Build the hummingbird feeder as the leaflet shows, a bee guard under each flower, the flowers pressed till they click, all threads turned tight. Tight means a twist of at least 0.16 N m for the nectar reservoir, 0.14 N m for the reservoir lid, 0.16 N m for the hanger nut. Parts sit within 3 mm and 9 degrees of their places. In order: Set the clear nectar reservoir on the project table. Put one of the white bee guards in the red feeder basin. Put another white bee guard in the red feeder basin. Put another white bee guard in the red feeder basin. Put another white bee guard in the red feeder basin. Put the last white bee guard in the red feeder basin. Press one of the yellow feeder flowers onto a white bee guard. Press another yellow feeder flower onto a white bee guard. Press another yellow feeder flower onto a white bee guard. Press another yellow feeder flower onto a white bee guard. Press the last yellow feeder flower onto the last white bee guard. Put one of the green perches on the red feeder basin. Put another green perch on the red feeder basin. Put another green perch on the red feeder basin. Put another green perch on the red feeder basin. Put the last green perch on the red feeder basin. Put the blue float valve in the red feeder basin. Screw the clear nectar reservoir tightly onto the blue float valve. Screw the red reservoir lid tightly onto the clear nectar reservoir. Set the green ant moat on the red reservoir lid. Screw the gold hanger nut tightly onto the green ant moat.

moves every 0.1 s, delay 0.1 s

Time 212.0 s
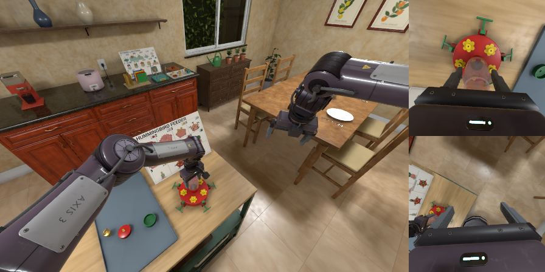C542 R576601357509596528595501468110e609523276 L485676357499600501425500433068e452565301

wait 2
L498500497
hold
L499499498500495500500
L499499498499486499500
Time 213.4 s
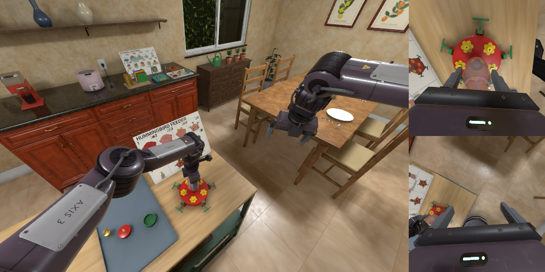C542 R576601357509596528595501468110e609523276 L485677357500600500542500409068e451573300

L498499498500452500487
L498499497500466500500
L498499496500480500500
L498498497500492500500
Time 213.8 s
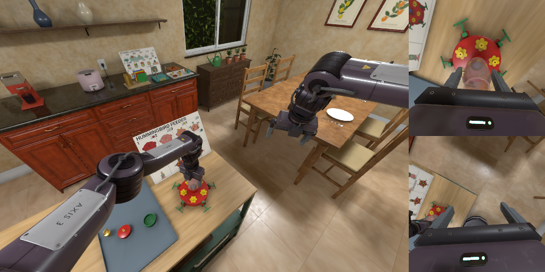C542 R576601357509596528595501468110e609523276 L485677357500600499591500459064e450577299

hold
hold
L499498497500501500497
L499499497500502500500
L499499497500509500500
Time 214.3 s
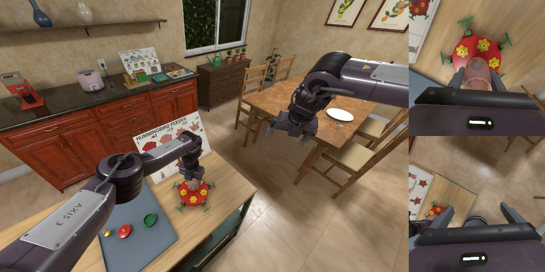C542 R576601357509596528595501468110e609523276 L485677357500600499594500465057e451577299

L499500497501520500500
L499500497501535500500
L498501498500548501500
L499501498500553501500
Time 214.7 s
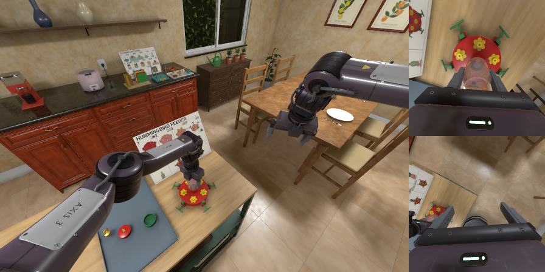C542 R576601357509596528595501468110e609523276 L485677357500600500579500438057e450576299

L499501498500555500500
L499501497500556500500
L499501497501555500500
L499500497501553500500
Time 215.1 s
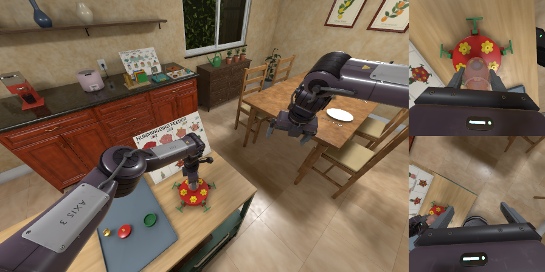C542 R576601358509596528595501468110e609523277 L485677358500600500507500400057e451571300

L499500497500549501500
L499499497500536501500
L499498497500522500511
L498498498500510500500
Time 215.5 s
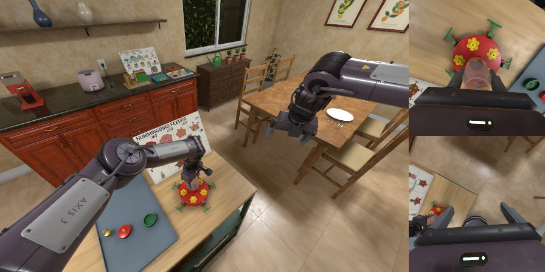C542 R576601357509596528595501468110e609523276 L485677357499600500440500420057e452566301

hold
hold
L499499498
hold
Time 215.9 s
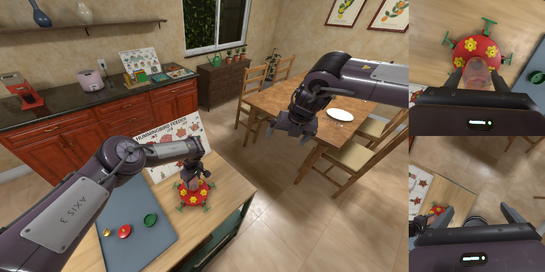C542 R576601357509596528595501468110e609523276 L485677357499600500433500426068e452565301

hold
hold
L499499498501491499500
L499499497501480499500
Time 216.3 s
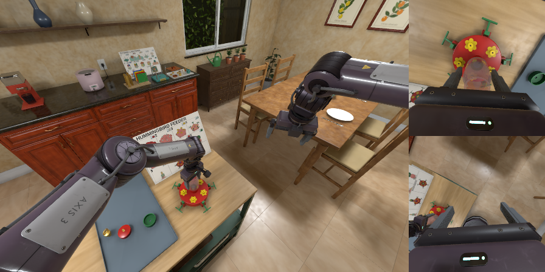C542 R576601357509596528595501468110e609523276 L485677357500600500435500424068e452566301

L498499497500465500500
L499499497500452499500
L500499497500447499500
L498499498500446500500
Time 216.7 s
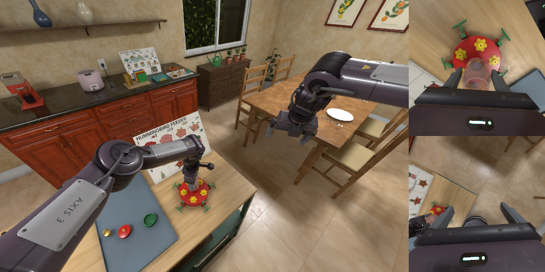C542 R576601357509596528595501468110e609523276 L485677357500600501489501401068e450569301

L498499498500445500500
L498499497500445499500
L498499497500447499500
L498499498500451500487
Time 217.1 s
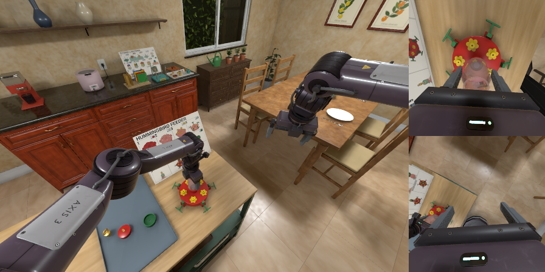C542 R576601357509596528595501468110e609523276 L485677357500600501567500426068e449574300

L499499497500464500500
L500498497500479500500
L499499497500491500500
hold
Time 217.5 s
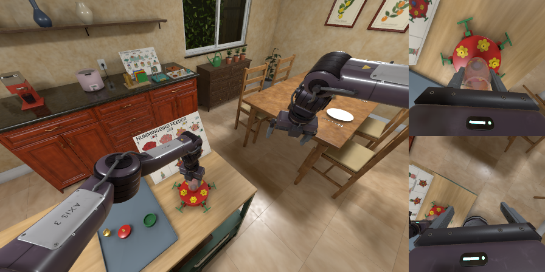C542 R576601357509596528595501468110e609523276 L485677357500600500593500464057e449576299

hold
L499499497500509500497
L499500497500521500500
L499501497500536499500
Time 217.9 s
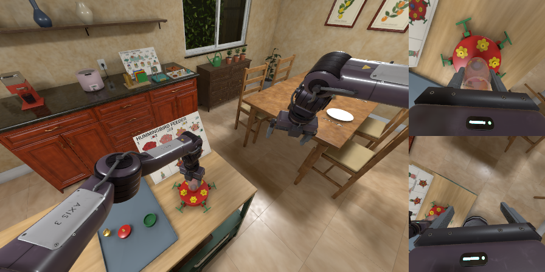C542 R576601357509596528595501468110e609523276 L485677357500600500590500456057e449576299

L499501497500548500500
L499501497500554500500
L499501497500556500500
L499501497500556500500
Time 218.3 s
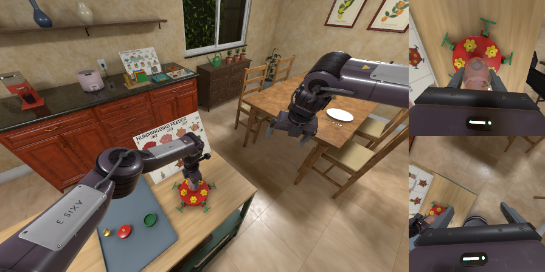C542 R576601358509596528595501468110e609523276 L485677357500600500538500407057e450573300

L499501497500555500500e507496500
L499501497500554500500
L499500497500550500500
L499499497500537500500
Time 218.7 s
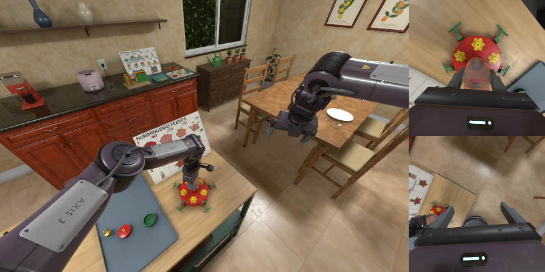C542 R576601357509596528595501468110e609523276 L485677357501600500458500409057e451569301

L499499497500522500511
L499499497500510500500
hold
hold
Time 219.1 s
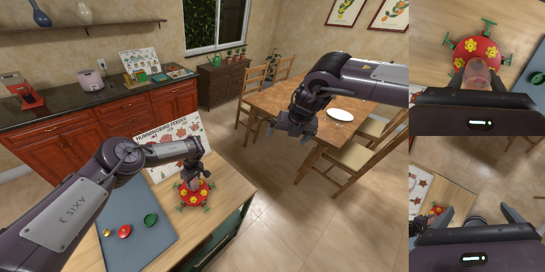C542 R576601357509596528595501468110e609523276 L485677357500600500433500426057e451566301

L498499498
hold
hold
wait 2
L499499498500490500500
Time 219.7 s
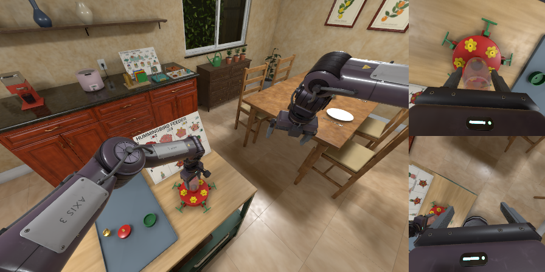C542 R576601357509596528595501468110e609523276 L485677357500600500433500426068e451566301

L499498498500479500500
L499499497500465500500
L498499498501453500500
L498499498500447500500
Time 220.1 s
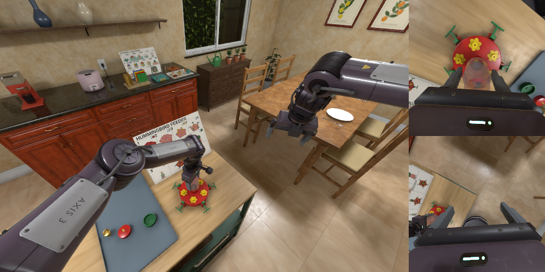C542 R576601357509596528595501468110e609523276 L485677357500600500459500409068e451568301

L499499498500445500500
L499499497500445500500
L498499497500446500500
L498499497500447500500
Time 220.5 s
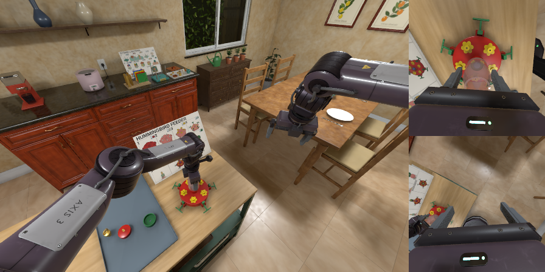C542 R576601357509596528595501468110e609523276 L485677357500600500541500409068e450573300

L499499497500450500487
L498499498500463500500
L499499497500479500500
L499498497500491500500
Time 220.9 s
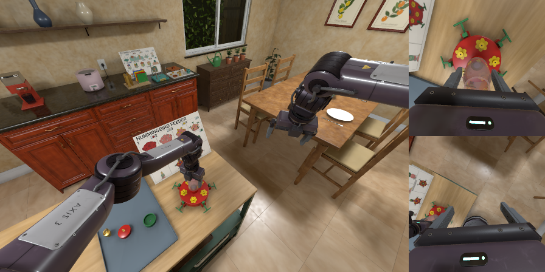C542 R576601357509596528595501468110e609523276 L485677357500600500591500458068e450577299

L499498497500497500500
hold
hold
L499499497500501500497
hold
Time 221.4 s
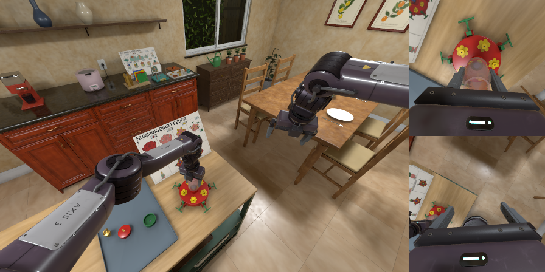C542 R576601357509596528595501468110e609523276 L485677357500600500594500466057e450577299

L498499497500500500500
hold
hold
L499499497500509500500
L499500497500521500500
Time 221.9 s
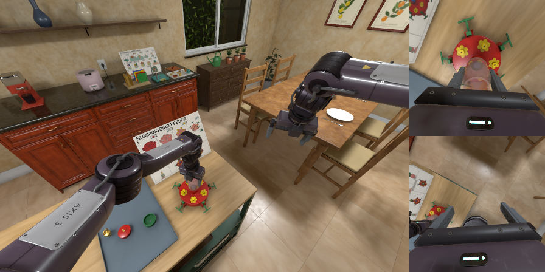C542 R576601357509596528595501468110e609523276 L485677357500600500593500464057e450577299

L499500497500536500500
L499501497500548500500
L499501497500553500500
L499501497501555500500
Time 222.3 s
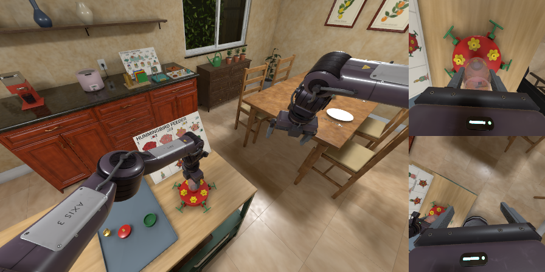C542 R576601357509596528595501468110e609523276 L485677357500600500557500418057e451575300

L499501497501556500500
L499501498500555500500
L499500498500553500500
L499500498500550500500
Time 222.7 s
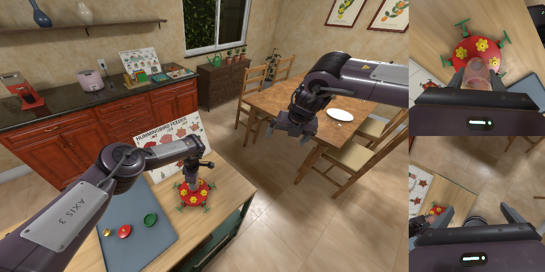C542 R576601358509596528595501468110e609523276 L485677357500600500476500403057e451570301

L498499497500536500500
L498499497501521500511
L498498498501509500500
L499498498500502500500
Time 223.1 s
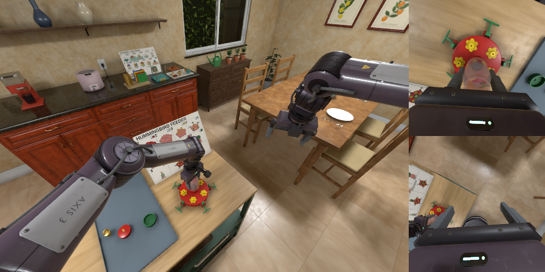C542 R576601357509596528595501468110e609523276 L485677357500600500434500425057e451566301

hold
L499499498
hold
hold
hold
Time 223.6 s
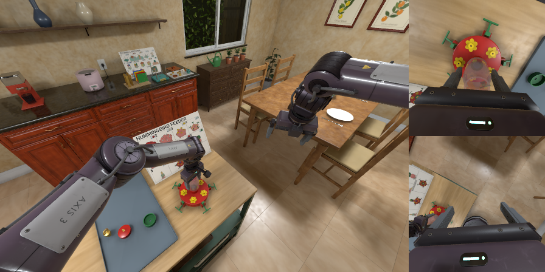C542 R576601357509596528595501468110e609523276 L485677357500600500434500425068e452566301

hold
L498499498500491500500
L498499498500479500500
L498499498501465500500
L499500497501453500500
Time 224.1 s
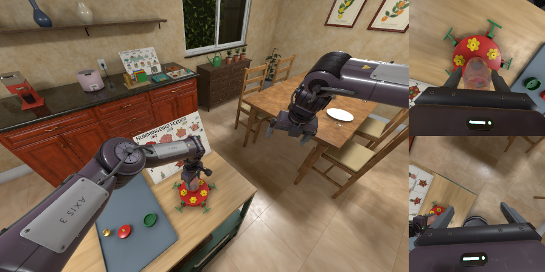C542 R576601357509596528595501468110e609523276 L485677357500600500446500416068e451567301

L499500498500447500500
L499499497500445500500
L499499497500445500500
L498499498500446500500
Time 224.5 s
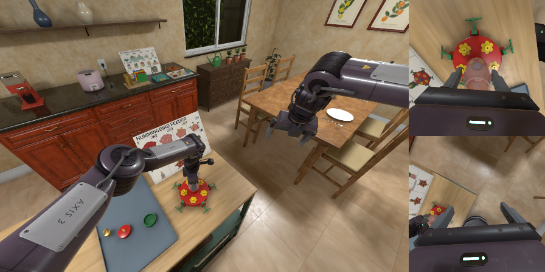C542 R576601357509596528595501468110e609523276 L486677357500600500521500402068e450572300

L498499497500447500500
L498499497500450500487
L498499497500463500500
L499499497501477500500
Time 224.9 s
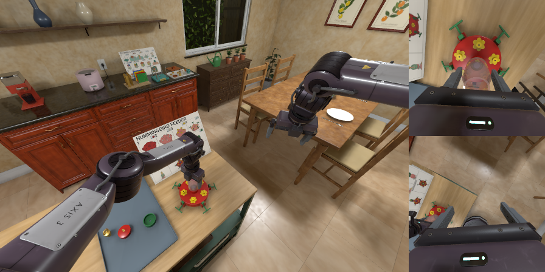C542 R576601357509596528595501468110e609523276 L485677357500600500586500448068e450576299

L499498498501489500500
hold
hold
L499498498500500500496
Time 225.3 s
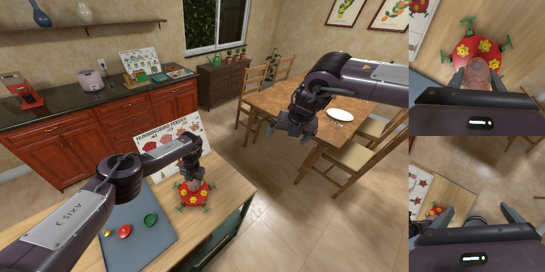C542 R576601357509596528595501468110e609523276 L485677357500600500595500468057e450577299

hold
L499499497500506500500
L499499497500515500500
L499500497500527500500
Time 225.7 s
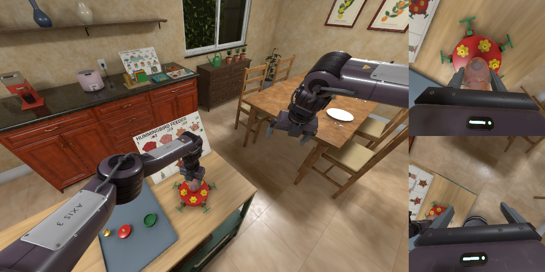C542 R576601357509596528595501468110e609523276 L485677357500600500594500465057e451577299

L499501497500542500500
L499501497500551500500
L499501497500554500500
L499501497500555500500
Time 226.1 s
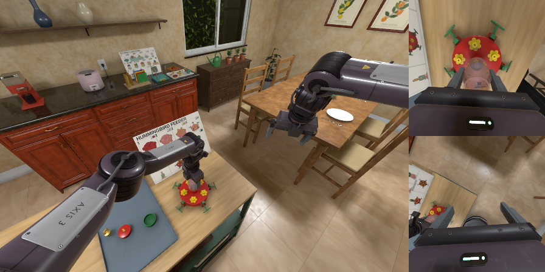C542 R576601358509596528595501468110e609523276 L485678357500600500558500419057e451575300

L499501497500556500500
L498501497500555500500
L498500497500554500500e503494500
L498499497500545500500
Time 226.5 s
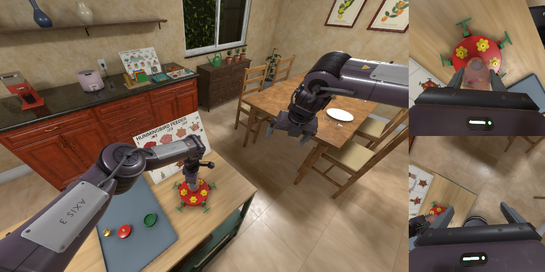C542 R576601358509596528595501468110e609523276 L485678357500600500478500402057e451569301

L498499497500531500500
L498498497500517500511
L498498497500506500500
hold
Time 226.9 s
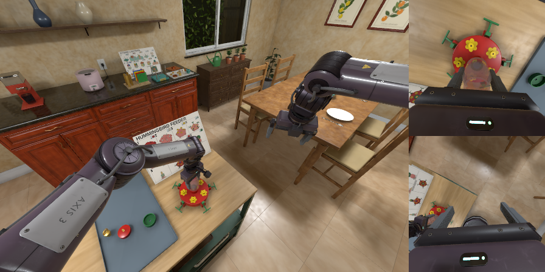C542 R576601357509596528595501468110e609523276 L485677357500600500433500425057e451566301

hold
hold
L499499498
hold
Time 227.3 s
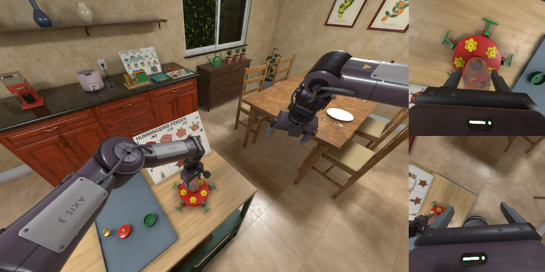C542 R576601357509596528595501468110e609523276 L485677357500600500433500426068e451566301

hold
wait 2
L499499498500491500500
L499499498500479500500
L499499497500463500500
